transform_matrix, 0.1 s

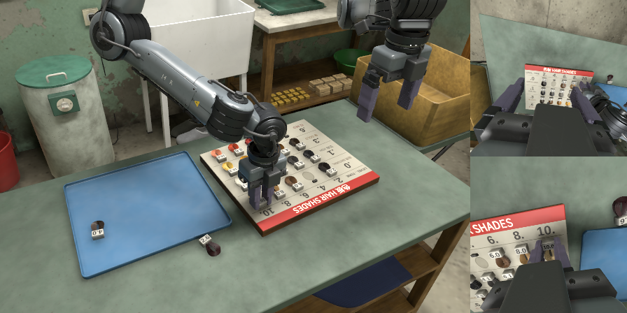R 296 -148 839, 1 0 -100, 7 -100 0, 23. L 388 62 1082, 0 0 -100, 0 -100 0, 94. Base. Camera 821 -481 1461, -70 35 -62, 45 89 1
right matrix: 0.997 0.073 0.008 0.296 0.073 -0.997 0.001 -0.148 0.008 -0.001 -1.000 0.839; gripper: 0.023
left matrix: 1.000 0.000 0.000 0.388 0.000 -1.000 0.000 0.062 0.000 0.000 -1.000 1.082; gripper: 0.094
base: 0.000 0.000 0.000

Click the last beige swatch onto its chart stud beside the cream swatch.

right matrix: 0.997 0.073 -0.004 0.297 0.073 -0.997 -0.003 -0.148 -0.004 0.002 -1.000 0.840; gripper: 0.038
left matrix: 1.000 0.000 0.000 0.388 0.000 -1.000 0.000 0.063 0.000 0.000 -1.000 1.082
